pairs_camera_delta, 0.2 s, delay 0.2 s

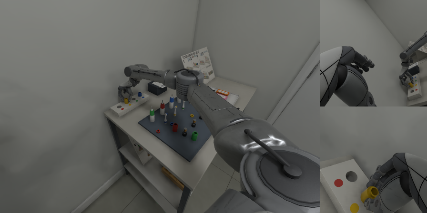R -227 -47 862, -5 81 59, -97 -19 18, 19, tips 16 32 134, 26 67 135, 6 68 135, -11 47 60. L -460 7 283, 21 22 95, -29 94 -16, 104, tips 9 10 133, 25 -112 135, 6 -113 135, -11 -113 131. Base. Head -32 37. Camera 547, 0 -80 -61

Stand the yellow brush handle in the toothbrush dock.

R: position x=+0 y=+7 z=+6 rotation rx=+0.2 ry=+0.0 rz=-0.1 grip=-15 thumb thumb_x=+1 thumb_y=+13 thumb_z=-4 index index_x=-1 index_y=-6 index_z=-2 middle middle_x=+0 middle_y=-7 middle_z=-3 ring ring_x=+0 ring_y=+0 ring_z=+0 | L: position x=+0 y=+0 z=+0 thumb thumb_x=+0 thumb_y=+0 thumb_z=+0 index index_x=+0 index_y=+0 index_z=+0 middle middle_x=+0 middle_y=+0 middle_z=+0 | base forward=+0 left=+0 turn_left=+0.0 | head pan=+0.1 tilt=+0.0
